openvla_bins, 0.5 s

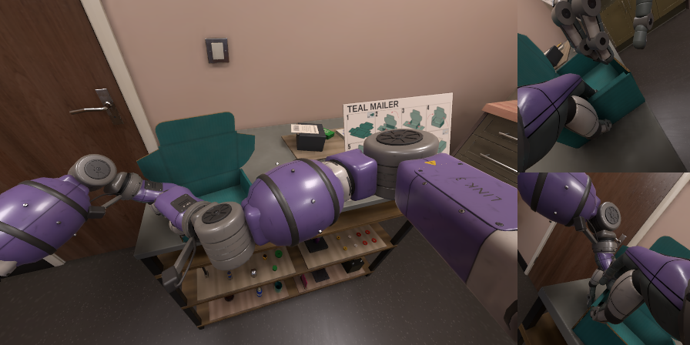R -191 108 429, -35 48 81, -65 -74 16, 40, tips 15 19 124, 21 74 126, 4 74 125, -13 75 122. L -234 127 542, 6 75 66, -93 28 -24, 3, tips 16 -44 123, 23 -62 125, 4 -62 125, -12 -61 120. Base. Head -14 40. Camera 1312, 0 -77 -64

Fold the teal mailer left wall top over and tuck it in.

128 128 128 130 128 129 107 128 128 128 128 128 128 128 128 128 128 128 128 128 128 128 128 128 128 0 128 129 129 128 128 128 128 128 128 128 129 127 128 128 128 128 128
